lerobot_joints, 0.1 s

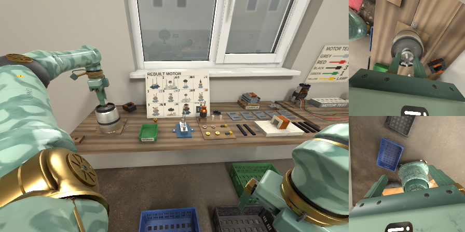R joints 127 11 -100 111 -101 93 -111, 411 13 123, 1 0 -100, 0 -100 0, 110. L joints 33 111 -34 54 150 -110 142, 299 759 174, -2 -1 -100, 47 88 -2, 33. Torso joints 181. Base. Head 50 32. Camera 198 69 454, 54 65 -53, 77 -64 0
{"right_j1.pos": 127.2, "right_j2.pos": 10.8, "right_j3.pos": -99.8, "right_j4.pos": 111.0, "right_j5.pos": -100.8, "right_j6.pos": 92.9, "right_j7.pos": -111.2, "right_grip.pos": 100, "left_j1.pos": 32.8, "left_j2.pos": 110.8, "left_j3.pos": -34.0, "left_j4.pos": 54.5, "left_j5.pos": 150.5, "left_j6.pos": -109.5, "left_j7.pos": 142.2, "left_grip.pos": 30, "t1.pos": 180.8, "forward.pos": 0.0, "left.pos": 0.0, "turn_left.pos": 0.0, "pan.pos": 50.0, "tilt.pos": 32.0}

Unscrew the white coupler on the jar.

{"right_j1.pos": 127.2, "right_j2.pos": 10.8, "right_j3.pos": -99.8, "right_j4.pos": 111.0, "right_j5.pos": -100.8, "right_j6.pos": 92.9, "right_j7.pos": -111.3, "right_grip.pos": 100, "left_j1.pos": 32.6, "left_j2.pos": 111.0, "left_j3.pos": -33.7, "left_j4.pos": 54.5, "left_j5.pos": 150.2, "left_j6.pos": -109.2, "left_j7.pos": 142.4, "left_grip.pos": 0, "t1.pos": 180.9, "forward.pos": 0.0, "left.pos": 0.0, "turn_left.pos": 0.0, "pan.pos": 50.0, "tilt.pos": 32.0}
